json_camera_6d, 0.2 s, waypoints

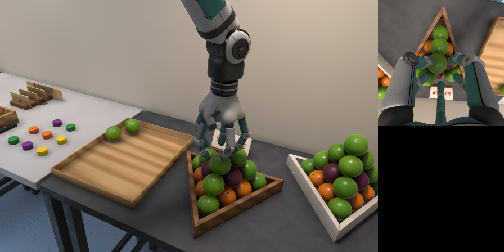R 72 54 696, -3 87 49, -29 -48 83, 56, tips 0 -36 147, 35 -11 147, 21 29 147, -21 29 147, -35 -11 147. Base. Camera 1404, 4 -87 -49
{"arm": {"position": [0.072, 0.054, 0.696], "rotation": [-0.956, 0.119, -0.269, -0.292, -0.479, 0.828], "gripper": 0.056, "thumb": [0.000, -0.036, 0.147], "index": [0.035, -0.011, 0.147], "middle": [0.021, 0.029, 0.147], "ring": [-0.021, 0.029, 0.147], "little": [-0.035, -0.011, 0.147]}, "base": [0.000, 0.000, 0.000]}

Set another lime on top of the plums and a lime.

{"arm": {"position": [0.047, 0.028, 0.715], "rotation": [-0.960, 0.111, -0.258, -0.279, -0.480, 0.832], "gripper": 0.057, "thumb": [0.000, -0.036, 0.147], "index": [0.035, -0.011, 0.147], "middle": [0.022, 0.030, 0.147], "ring": [-0.021, 0.028, 0.147], "little": [-0.035, -0.011, 0.147]}, "base": [0.000, 0.000, 0.000]}
